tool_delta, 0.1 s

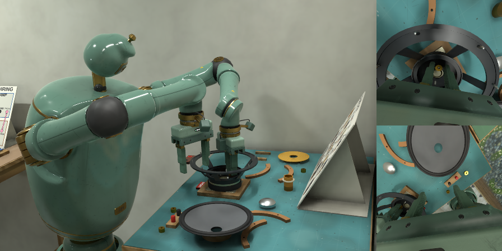R -12 450 1206, 0 100 0, -80 0 -60, 68. L 105 554 1414, 0 100 0, 36 0 -93, 23. Base. Camera 616, -2 27 96, 100 7 0

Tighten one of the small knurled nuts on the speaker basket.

R500500500 L500500503500500499477 B500500500
